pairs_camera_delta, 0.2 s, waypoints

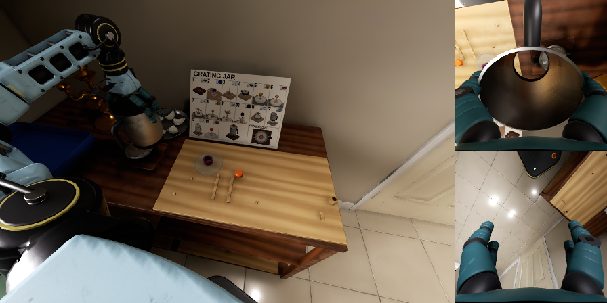R 421 72 117, 0 66 75, -48 -66 58, 112, tips 19 -66 131, 19 66 131, -19 66 131, -19 -66 131. L -289 -122 573, 1 66 75, -95 -22 21, 112, tips 19 74 124, 19 -74 125, -19 -74 124, -19 75 124. Base. Head 33 49. Camera 617, 0 -66 -75

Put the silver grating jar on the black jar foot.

R: position x=+0 y=+1 z=+0 rotation rx=-0.2 ry=-0.2 rz=+0.2 index index_x=+0 index_y=+0 index_z=+0 middle middle_x=+0 middle_y=+0 middle_z=+0 ring ring_x=+0 ring_y=+0 ring_z=+0 | L: position x=-48 y=-22 z=+10 rotation rx=+0.4 ry=-13.5 rz=-14.7 thumb thumb_x=+0 thumb_y=-19 thumb_z=+7 index index_x=+1 index_y=+32 index_z=+9 middle middle_x=+1 middle_y=+34 middle_z=+9 ring ring_x=+1 ring_y=-40 ring_z=+10 | base forward=+0 left=+0 turn_left=+0.0 | head pan=-0.6 tilt=+0.0
